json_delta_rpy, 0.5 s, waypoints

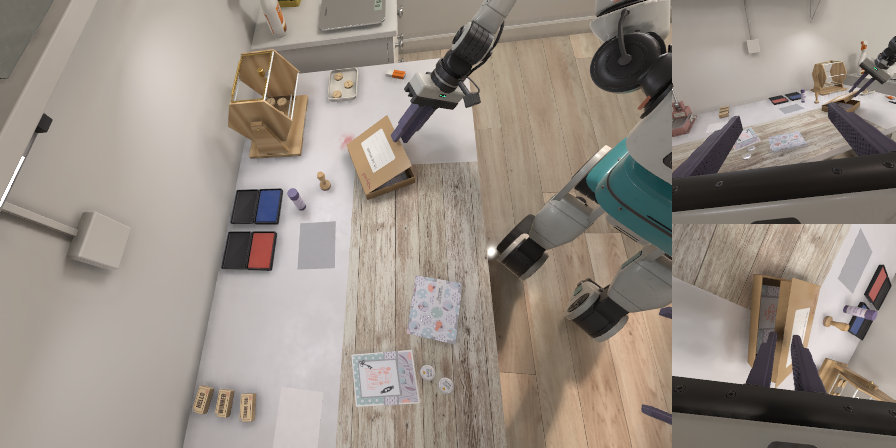R 284 -540 106, 54 -24 -81, 74 -33 59, 22. L 392 76 252, 41 -91 -8, -91 -41 4, 128. Camera 653 -155 826, -11 -41 -91, -74 64 -20

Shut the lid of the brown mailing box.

{"right": {"position": {"x": 2.3, "y": -2.3, "z": -45.6}, "rotation": {"roll": 0.0, "pitch": 0.0, "yaw": -0.2}}, "left": {"position": {"x": 0.1, "y": -0.4, "z": 0.0}}}
